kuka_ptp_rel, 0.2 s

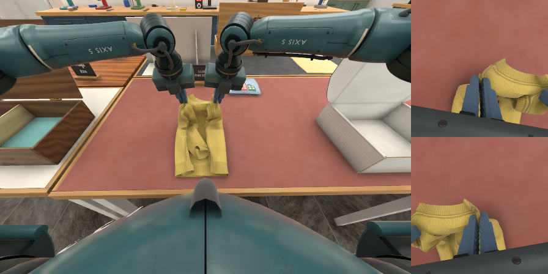R joints 109 24 -102 93 -86 72 -111, 524 -43 107, 29 12 -95, 2 -99 -12, 4. L joints 104 30 -96 97 -92 77 -111, 524 78 107, 31 -11 -94, 0 -99 11, 5. Torso joints 256. Base. Head 0 49. Camera 107 0 381, 66 0 -75, 0 -100 0

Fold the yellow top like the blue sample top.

R: PTP_REL {A1 1.19, A2 1.64, A3 0.00, A4 4.75, A5 -2.16, A6 -0.87, A7 3.73}
R: GRIP(3.6)
L: PTP_REL {A1 0.94, A2 1.53, A3 0.11, A4 4.76, A5 -2.29, A6 -0.60, A7 3.63}
L: GRIP(0.0)
